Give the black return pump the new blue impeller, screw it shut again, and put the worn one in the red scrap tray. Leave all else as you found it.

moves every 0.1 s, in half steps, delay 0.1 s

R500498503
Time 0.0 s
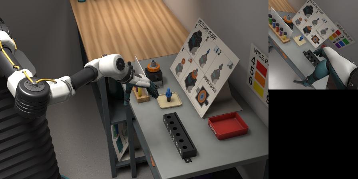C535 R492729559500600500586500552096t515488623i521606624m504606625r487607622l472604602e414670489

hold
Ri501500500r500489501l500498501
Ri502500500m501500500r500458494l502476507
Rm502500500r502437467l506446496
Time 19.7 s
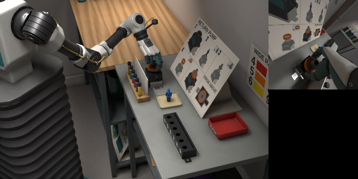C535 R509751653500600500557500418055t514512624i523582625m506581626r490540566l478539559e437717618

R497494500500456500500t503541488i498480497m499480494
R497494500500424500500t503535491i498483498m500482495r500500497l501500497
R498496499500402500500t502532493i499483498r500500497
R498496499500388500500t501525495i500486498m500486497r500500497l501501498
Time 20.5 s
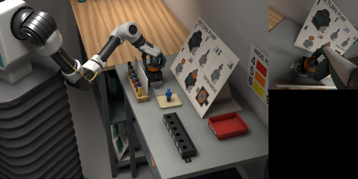C535 R509751652500600500600500506051t515514624i524580625m506580625r490540559l479540553e430730599

R497496500500386500500t500510499m500494499l500501499
R496496502500384500500t501515498i500493499m500492498r499501499
R496496502502386501500t501520497i500490499m500489498l500501500
R497496500502386501500t501521497r500502499
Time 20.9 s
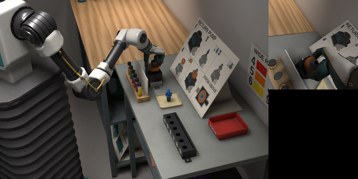C535 R509751652500600499567500574052t515513624i523580625m506580625r490541557l479541552e441730582

R497496500502386501500l500501499
R496496499502384501500t502520497i499492499m500490498
R494496500500386503500t501518497m500491498
R496496502499386502500
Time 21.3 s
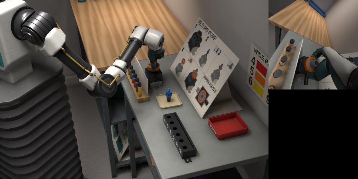C535 R509751652501600500497500600051t514513624i524580625m506580625r490543556l478542551e456721576

R496494502500390500500t501517498i499493499
R494494500502406501500m500492498
R494494500502428501500t501517498
R496494499500460500500
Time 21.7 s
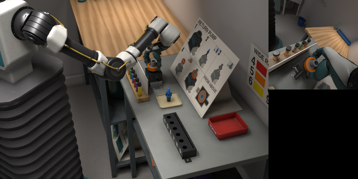C535 R509751652500600500431500573051t514513624i523579625m506579625r490543556l478542551e464711592

Rt501519498
hold
Rt501520497i500492499m501492498
R494494500500500500500
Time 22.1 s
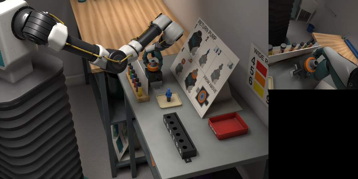C535 R509750652500600500420500559051t514513625i523579625m506579625r490543556l478542551e465708597

Rt501510499i500496500m500496499
R497496500500504500500t501500500i499500500m499500500
R497496500500516500500t500498500i499502500m499502500
R497496500501536498500t500496500i500505500m500504500
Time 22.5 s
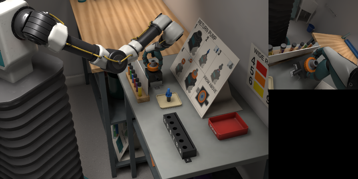C535 R509750652500600500420500560053t514512624i524580625m506580625r490543556l478542551e465708597

R498496499500562500500m500504500
R498498499498588499500i500503500
R497498497500604500500t501499500m500502500r500499504l500499501
R496498499501610498500t501500500l501498505
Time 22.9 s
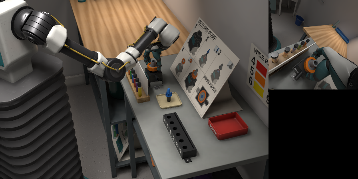C535 R509750653500600499448501585061t514508624i523584625m506584625r490543556l478542551e463714586

R496496499501612498500m501501500r500497504l500499504
R495496503500614500500r500499505l500499503
R497496503500614500500r500499505l501498503
R497498503500614500500i501500500r500501503l501498503
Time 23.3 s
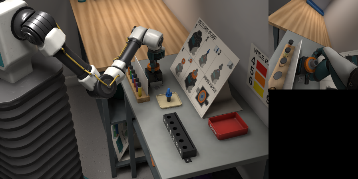C535 R509750652500600499520501598062t515508624i523585625m506585625r490540562l478540555e452724575

R499498502501614498500r500500502
R497498500498612499500l500500501
R497498500497612500500l500501501
R497498500497612500500
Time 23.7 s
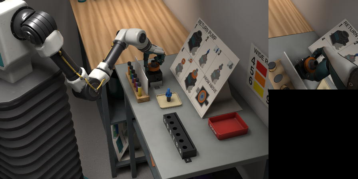C535 R509750652500600501583500556062t515508624i524584625m506585625r490540565l479538558e436731586

R497500500497614500500l500501501
R496500502497614500500
R497498503497614500500
R497496503497614500500
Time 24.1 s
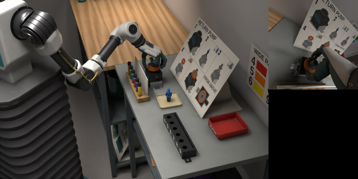C535 R509750652500600501599501483062t515508624i524584625m506585625r490540566l479539559e430728603

R497494500497602500500t500505500i500495500m500495500
R496494499497582500500
R496496499497554500500t500505500i500495500m500495500
R496496499500530500500t501500500i500499500m500499500
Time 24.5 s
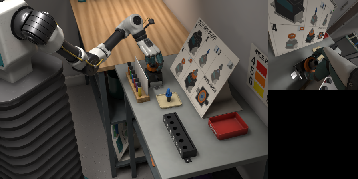C535 R509750653500600500566500425055t515511624i524581625m506582625r490540566l479539559e436719617

R496496499500500500500t501515498i499492499m500493498r500500499l500500499
R496496499500470500500t502531494i498485498m499486497r500500497l500500497
R497496500500440500500t503541488i498479496m499481494l501500497
R497496500500412500500r500500497
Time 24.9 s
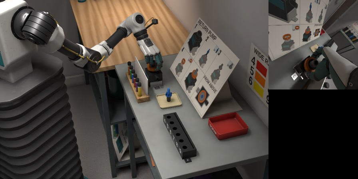C535 R509750653500600500562500422051t516514624i524580625m506580625r490540564l479539558e436718617

R497496500500392500500t503540488i498478496m500479495r500500497l501501498
R497494500500386500500t502536490i497479496m500481495l500500498
R498494499500386500500t501531492i498483497m501484496r499500497l500500498
R497496500500386500500t501524495i498486498m501488497l500500498
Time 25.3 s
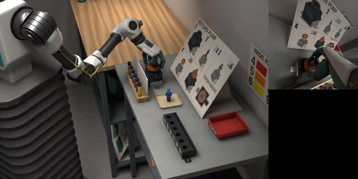C535 R509750653500600500597500477049t515515624i525579625m505579625r491540561l479540555e430727605

R497494500501386498500t500517497i499490499m501491498r500501497l500501498
R497494500501386498500t500513498i498492499m500493499l500501498
R497494500500386500500t500511499i499494500m500494499r500501498
R497494500500384500500t500513499i499493500r500501499l500501499
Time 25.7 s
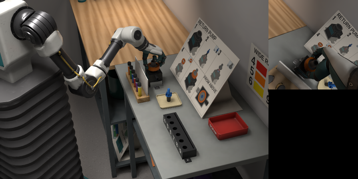C535 R509750653500600500586500551051t515513624i524579625m506579625r490541558l479541552e435731588

R497494500502386501500t500521497i499489499m500490498r499502499
R497494497500386503500t501531493i498484497m500486496
R498494499500386503500t502532493m500485496
R498494499499384502500t502530493
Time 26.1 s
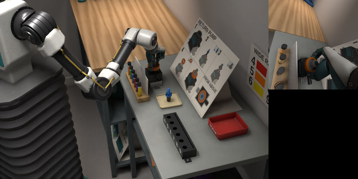C535 R509750653501600499526500597050t514514624i524579626m506579625r490543556l478542551e451725575

R498492499502386501500t502528494i498486498m501487497
R500492500502386501500t501526495i498487498m501488497
R499492502502398501500t501524495i498488498m501489497
R497492500499416502500t501522496i498488498m500490498
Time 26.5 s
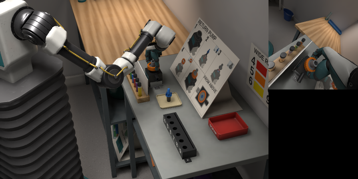C535 R509750652501600500451500587050t515514624i524579626m506579625r490543556l478542551e462715584

R497494500499446502500t500521496i499489498
R497494500499474502500m500491498
R497496497498492499500t501521497
Rt502524496i498488499m500489498
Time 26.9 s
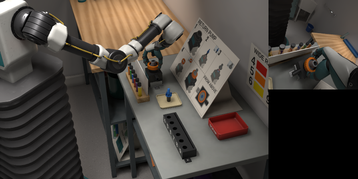C535 R509749653499600500420499560050t514513624i525578625m506579625r490543556l478542551e466707597

Rt502526495i498487498m500488497
hold
R497500500t502524496i498488498m500489498
R497502500t502517498i498491499m500492499
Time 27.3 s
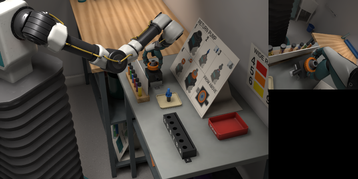C535 R509749652500600500420500559050t514513624i525578625m506579625r490543556l478542551e466707597

Rt501506500i499497500m500497500
Rt499499500i500501500m500501500
Rt499497500i500503500m500503500
Rt499496500i500505500m500505500
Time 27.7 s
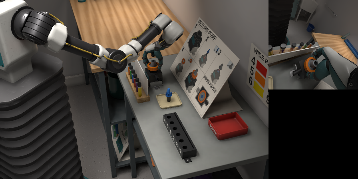C535 R509750653500600500420500559053t515512625i525579626m506580626r490543556l478542551e465707597

Rt500492500i500510500m500510500r500499502l500499501
Rt501494500i499507500m500507500r500498507l501498506
Rt501497500r500498506
Rr500499503l500499502
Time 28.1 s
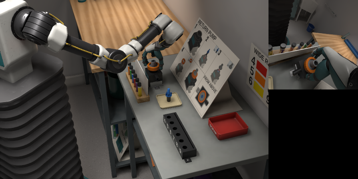C535 R509750653500600500420500560069t514505625i524589626m506589626r490541559l478540553e465707597

Rr500500502l500500502
R496494499t500501500r500500502
R496478499
R494462500500502500500r500500502l501500502
R494466500500518500500
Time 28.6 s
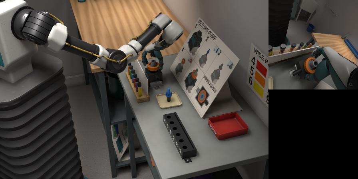C535 R509749652500600500420500560069t515505625i524589626m506589626r490540564l478539558e466707597

R496482499500536500500t500503500i500497500m500497500
R497494497500562500500t500504500i500499500m500498500
R498496499500580500500i500497500m500496500
R497498497500590500500t500504500i500496500m500495500
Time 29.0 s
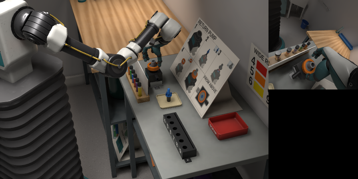C535 R509745653500600500435501576065t515507625i524587626m506587626r490541566l479539560e465711590

R496498499500592500500t500510500i500490500m500490500
R496496502501592498500t500502500i500499500m500499500
R496496502501590498500t500507499i500498499m500497499r500500499l500500499
R496496502502576501500t500508500i500493500m500494500r500500501l500499500
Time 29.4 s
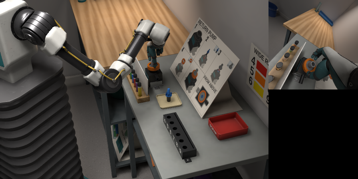C535 R509745652500600499491501600051t515514625i524580626m506580626r490541566l479539560e459719576

R497498500502556501500t500505500r500500501l500500501
R499498502500532500500t500504500i500497500m500497500r500500499l500500499
Rt500503500i500496500m500495500r501500500l500501500
R497496500t500504499m500497499r500500499
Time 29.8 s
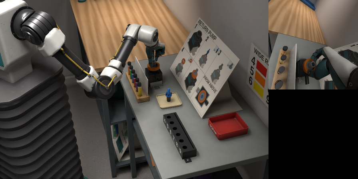C535 R509745652500600500532500595039t515520624i524574626m506575626r490540566l479539560e452724575

Rt501509498i500493499m500494498r500500497l501500498
Rt500503500i500494500m500495500r500500501l501500500
Rt500501501
Rt499500501i500496500m500497501r500500502l500500501
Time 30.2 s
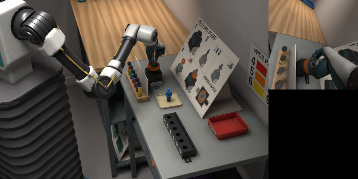C535 R509745652500600500532500595026t516527623i524568625m506568624r490540564l479539558e451725575

Rt500503500i500495500m500495500
Rt500504500i500495500m500495500
Rt500504500i500495500m500495500
Rt500499500i500495500m501500500
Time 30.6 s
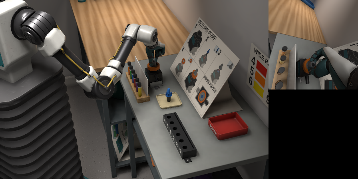C535 R509745652500600500532500595019t515528624i524562625m506563625r490540566l479539559e451725575

Ri500495500
Rt500504499i500498499m500497499
Rt501512497i499497498m499494498r500500498l500500498
Rr500500497
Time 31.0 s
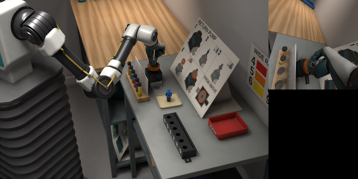C535 R509745653500600500532500595018t515528624i524559626m507563625r490540566l479539559e451725575

Rt501512497i499496499m500495498r500500497l501500497
Ri499495498m500494497r500500497
Rt500512497i499494498r500500497l501501498
Rm500493498r500500497l500500498
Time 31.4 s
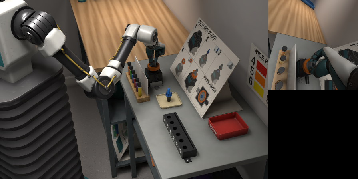C535 R509745652500600500532500595015t516530624i524559625m506562625r490540563l479539556e451725575

Rr500500497l500500498
Rt501513496l500500498
R497494500m500493497r500501497l500501498
R497490500l500501498
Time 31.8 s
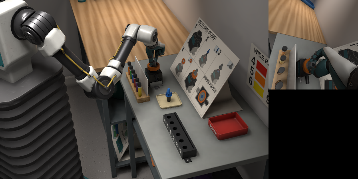C535 R509745652500600500532500595015t515530624i524559625m506562626r491540559l479540554e451725575

R497486500t501513496i499494498m499492496
R497484500t501514496r499501499l500501499
R497484500
R497484500i499493498m500492497r499501499l500501499
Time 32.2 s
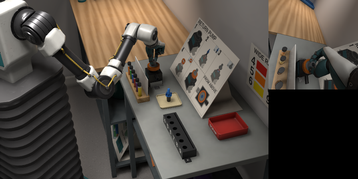C535 R509743652500600500532500595015t516531624i524559625m506562625r490541557l479541552e452724575

R497480500t500515496r500502499
R497472500
R497460503t500516495
R496452507m500491496
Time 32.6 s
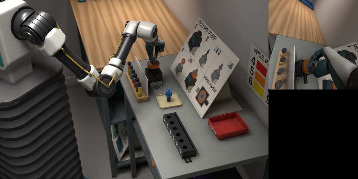C535 R508740652500600500532500595014t515531624i524559625m506562625r490543556l478542551e453723576

R495456527
R492474553
R487496583
R483516601
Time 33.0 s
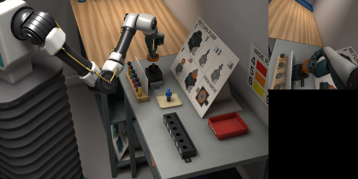C535 R508733657500600500532500595014t515531624i524559625m506562625r490543556l478542551e454722584

R483534606
R485550601
R487568586
R489584569
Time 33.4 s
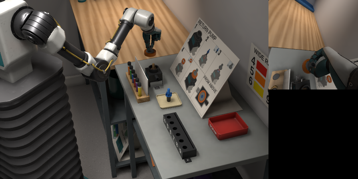C535 R505739677499600499532501595014t515531624i524559625m506562625r490543556l478542551e446720605

R490594549
R495592527
R497578510
R499556502
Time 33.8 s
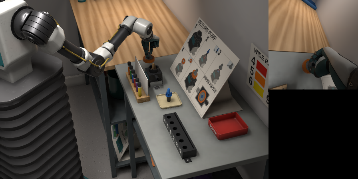C535 R504757689499600499532501595014t515531624i524559625m506562625r490543556l478542551e441719612

R498530499
R498514499
hold
R497500500
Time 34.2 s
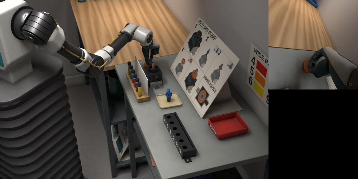C535 R504765689500600500532500595014t515531624i524559625m506562625r490543556l478542551e440720612

hold
hold
hold
Rt501508498i499497499m500495498
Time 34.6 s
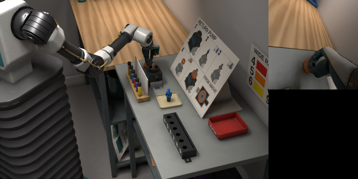C535 R504766689500600500532500595014t515531624i524558625m506562625r490543556l478542551e440720612

Rt501500500i500500501m500499500
Rt500498500i500502500m500502500
Rt500496500i500504500m500504500
Rt500493500i500511500m500508500r500499502l500499501
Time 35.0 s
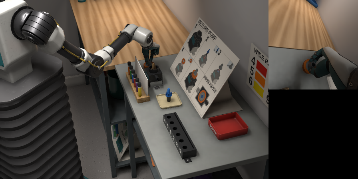C535 R504766689500600500532500595018t515528624i524560625m506564626r490543556l478542551e440720612

Ri500511500m500507500r500496504l501497503
Rt500497500i500507500m500504500r500499505l500499504
Rr500499503l500499503
Ri499500500r500500502l500499505
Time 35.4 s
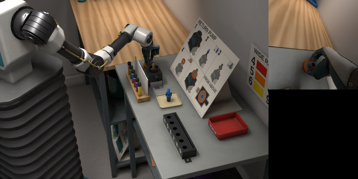C535 R504766689500600500532500595033t515523624i524571625m506571626r490541560l478540554e440720612

Rr500500502
R496488499r500500502l501500504
R496474499r500500502l501500502
R497452497r500500502
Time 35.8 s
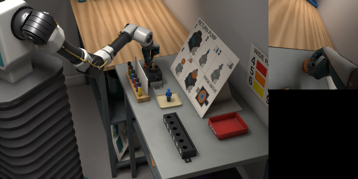C535 R504765689500600500532500595033t515523624i523571625m506571626r490541563l479539559e440720612

R498434496r500500502
R501416483r500500502
R502406460
R506410431t500505500i500495500m500494500
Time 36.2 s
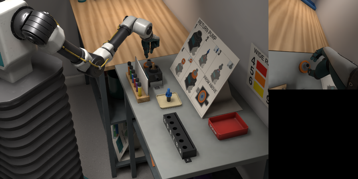C535 R504752687500600500532500595033t515523624i523571625m506571626r490541565l479539560e441719611

R508422407
R510442393t500505500
R512462384t500503499i500498499m500498499l500500499
R510482393t500499500i500499500l500501500
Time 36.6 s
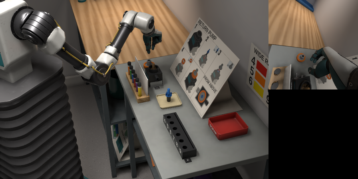C535 R507738669501600500532500595023t515528624i523566625m506565626r490541566l479539560e447722599

R508500410t499500500m500501500
R505522441m500501500
R501542472t500501500
R498548493l500499500
